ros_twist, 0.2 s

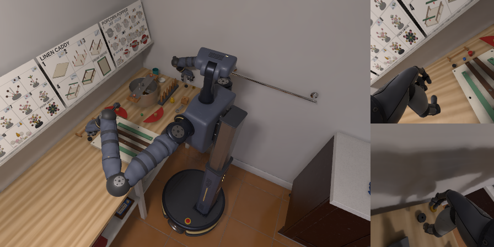R 505 -494 920, 0 0 -100, -57 -82 0, 46, tips 15 16 124, 24 77 125, 6 78 126, -10 40 66, -22 39 60. L 431 399 1124, 0 0 -100, -95 -30 0, 20, tips 16 -23 106, 17 -71 107, 6 -44 74, -10 -40 66, -22 -39 60. Base. Camera -334 761 2090, 36 -56 -75, -79 -60 7

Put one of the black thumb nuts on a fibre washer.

right_twist: {linear: {x: -0.001, y: -0.001, z: -0.021}, angular: {x: 0.00, y: 0.00, z: 0.00}}
right_gripper: {position: 0.046}
right_thumb: {thumb_x: 0.000, thumb_y: 0.000, thumb_z: 0.000}
right_index: {index_x: 0.000, index_y: 0.000, index_z: 0.000}
right_middle: {middle_x: 0.000, middle_y: 0.000, middle_z: 0.000}
right_ring: {ring_x: 0.000, ring_y: 0.000, ring_z: 0.000}
right_little: {little_x: 0.000, little_y: 0.000, little_z: 0.000}
left_twist: {linear: {x: 0.000, y: 0.000, z: 0.000}, angular: {x: 0.00, y: 0.00, z: 0.00}}
left_gripper: {position: 0.019}
left_thumb: {thumb_x: 0.000, thumb_y: 0.000, thumb_z: 0.000}
left_index: {index_x: 0.000, index_y: 0.000, index_z: 0.000}
left_middle: {middle_x: 0.000, middle_y: 0.000, middle_z: 0.000}
left_ring: {ring_x: 0.000, ring_y: 0.000, ring_z: 0.000}
left_little: {little_x: 0.000, little_y: 0.000, little_z: 0.000}
cmd_vel: {linear: {x: 0.000, y: 0.000}, angular: {z: 0.00}}
